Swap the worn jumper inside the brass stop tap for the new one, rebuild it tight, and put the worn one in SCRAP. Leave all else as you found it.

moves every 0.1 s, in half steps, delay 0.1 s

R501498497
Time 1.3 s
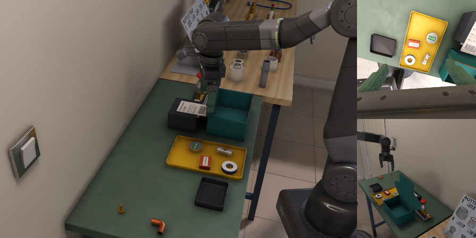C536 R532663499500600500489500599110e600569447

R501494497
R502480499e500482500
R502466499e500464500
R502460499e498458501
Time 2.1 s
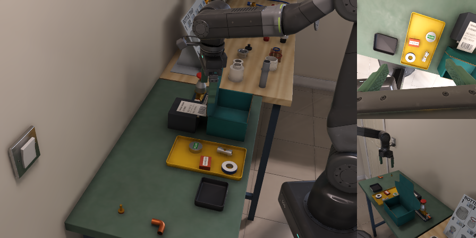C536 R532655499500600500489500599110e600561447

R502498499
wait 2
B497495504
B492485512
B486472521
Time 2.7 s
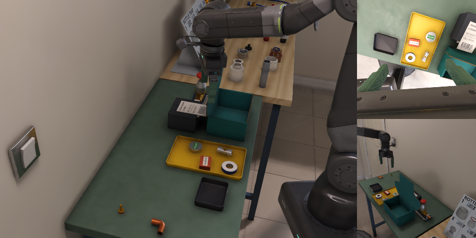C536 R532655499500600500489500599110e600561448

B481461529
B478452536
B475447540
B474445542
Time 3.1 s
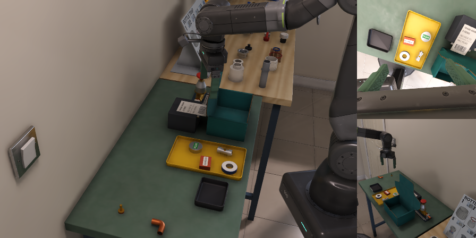C536 R533655507500600500480500598110e605561461

B475446541
B477450538
B480457533
B484467526
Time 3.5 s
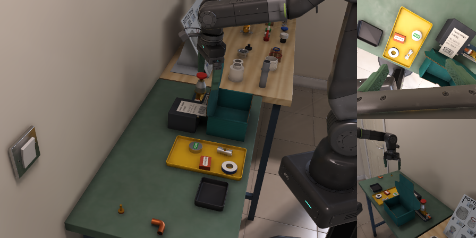C536 R533655519500600500468500595110e610561482

B489479517
B495491507
hold
hold
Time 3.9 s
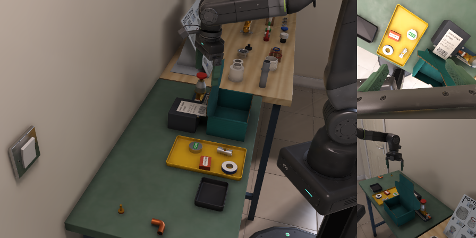C536 R532655524500600500463500593110e612561491

hold
hold
hold
hold
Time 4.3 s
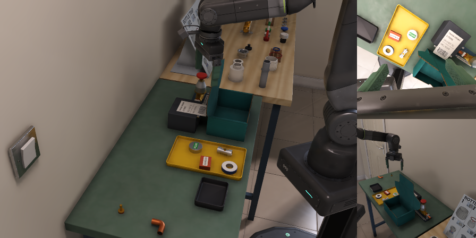C536 R532655523500600500463500593110e611561490

hold
R501502512500510500460
R498508529500524500460
R496516556500542500460
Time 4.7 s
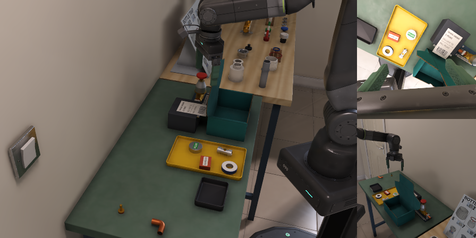C536 R532655525500600500468500595110e611561491

R493522579500558500460
R492526594500570500479
R491528598502576500500
R492528600502576500500
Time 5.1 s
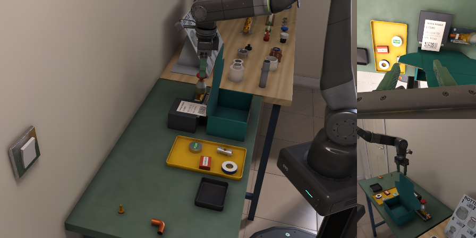C536 R530661543500600499514501599063e603564497

R492528600500576502500
R496528601500576502500
R500528600502576500500
R504526600502578500500
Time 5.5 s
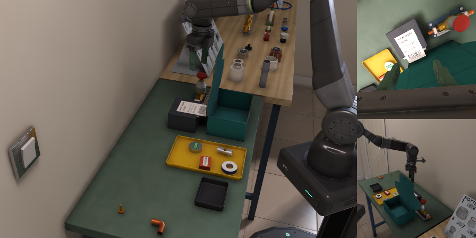C536 R528667565500600499566501575063e594570509

R510526598502578500500
R518528598502576500500
R525530595500574500500
R530536581500564502500
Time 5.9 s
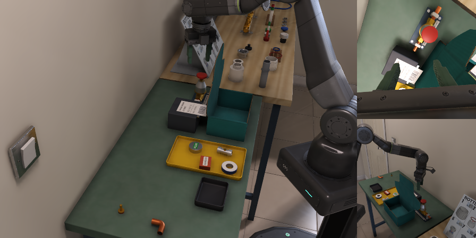C536 R531674587501600500597499526063e587577522

R533544564502550502500
R522540536502530500500
R509532512502512500500
R502518500
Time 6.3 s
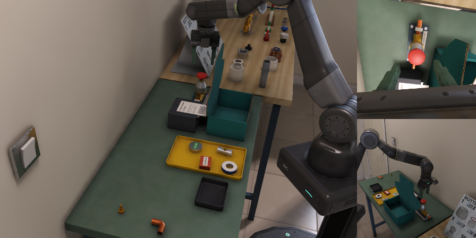C536 R536682599500600500600500494063e586583532

hold
R502498500500500500500
hold
R502500498
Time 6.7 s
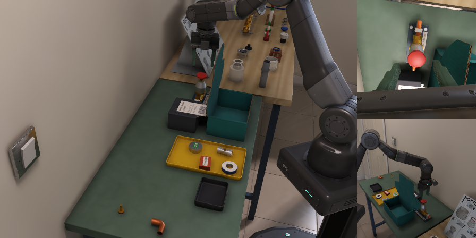C536 R536684599500600500600500494063e585583532

R501508494
R500522492
R500540492
R503550493
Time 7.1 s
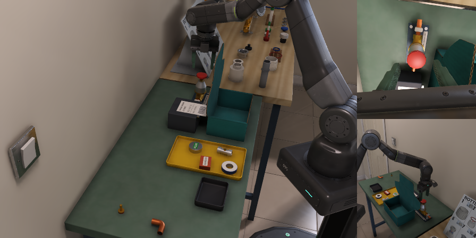C536 R536688599500600500600500494063e584584533

R503544495
R502530498500500500460
R500518498500500502460
R502510498500500502460
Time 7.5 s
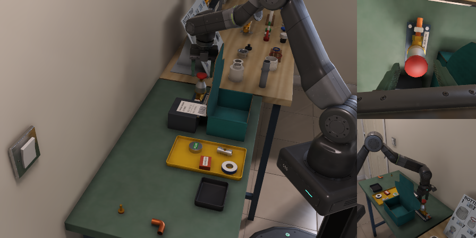C536 R536696598500600500600500494063e582587535

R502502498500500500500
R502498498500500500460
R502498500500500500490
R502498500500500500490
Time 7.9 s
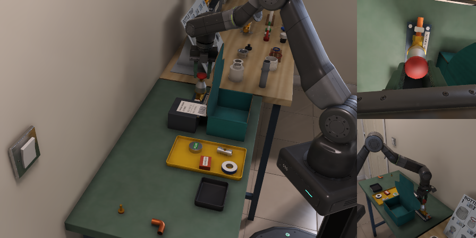C536 R536697598500600500600500494042e581587535

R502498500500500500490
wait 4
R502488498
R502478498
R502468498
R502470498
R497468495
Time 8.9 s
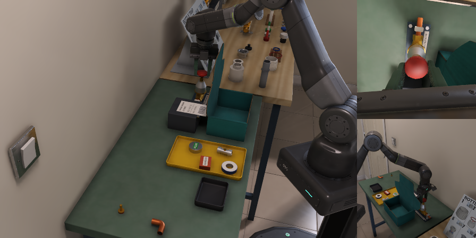C536 R536694598500600500600500494042e582586534

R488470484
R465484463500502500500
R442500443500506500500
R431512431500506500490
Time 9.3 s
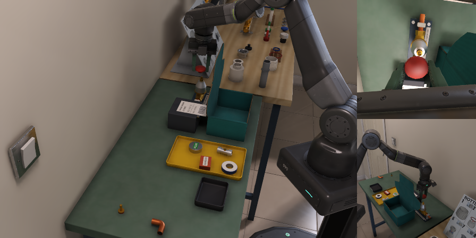C536 R532688594500600500600500493042e582584531

R429516430500506500490
R429518428500506500490
R427518428500506500500
R429518428500506502500
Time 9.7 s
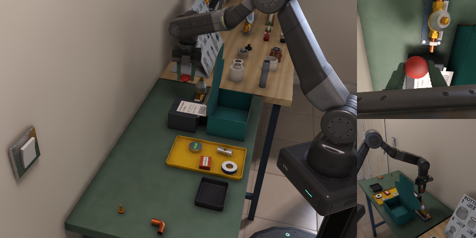C536 R516692579501600500599499489042e574586524

R432518425500506502500
R434516423500506502500
R437518422500506500500
R441518419498506500500
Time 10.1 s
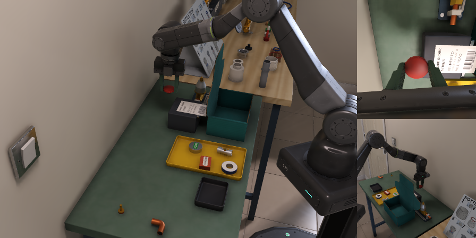C536 R501696563500600500599500484042e566590516

R446518416498506500500
R455518410500506502500
R463520410500506502500
R475544426
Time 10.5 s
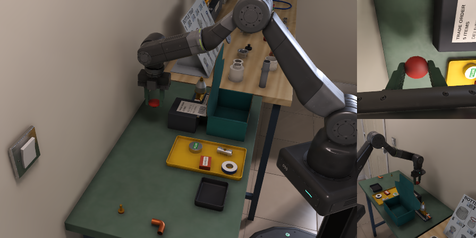C536 R488701545500600500598500479042e559594508

R486570448500502500500
R494582473
R500580490
R503562497
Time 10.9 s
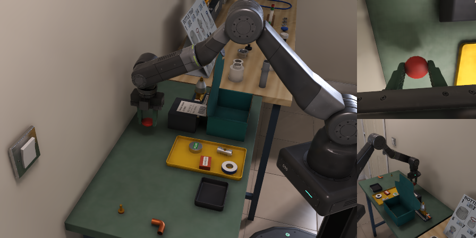C536 R484714533501600501597500477042e552600502

R504540499
R504522499
R504516499
hold
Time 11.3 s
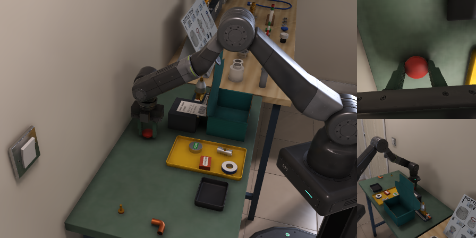C536 R484725533500600500597500477042e548606503

hold
R502500500500500500522
hold
hold
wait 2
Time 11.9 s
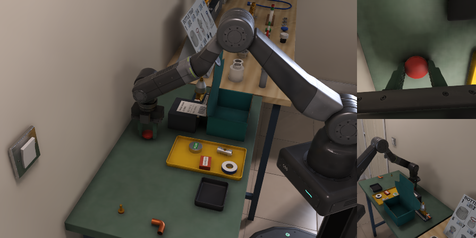C536 R484726533500600500597500477050e548606503

hold
hold
R502498500
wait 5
R503496497
hold
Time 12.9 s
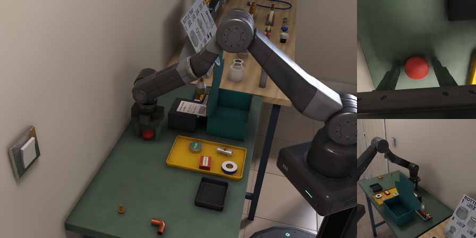C536 R484726533500600500597500477064e548607503

hold
hold
R502482500
R502462500
R504432499
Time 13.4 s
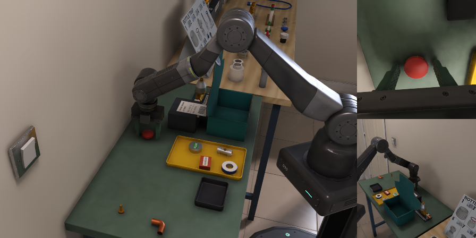C536 R484725533500600500597500477064e549606503

R506410501500500500503
R513400511
R525406529500502500500
R545434554
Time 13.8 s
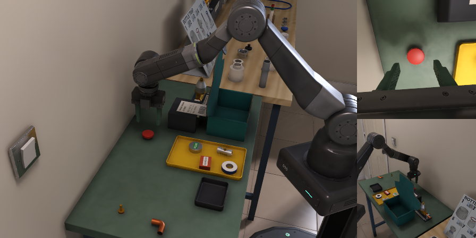C536 R485707534500600500597500477065e556596502

R562462574500504500500
R570478585
R571480587500504500500
R572482584
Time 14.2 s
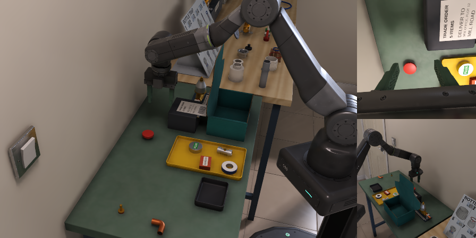C536 R497697549500600500597500475067e565588509

R572482584500504500500
R570482585
R570482585500504500500
R570482585
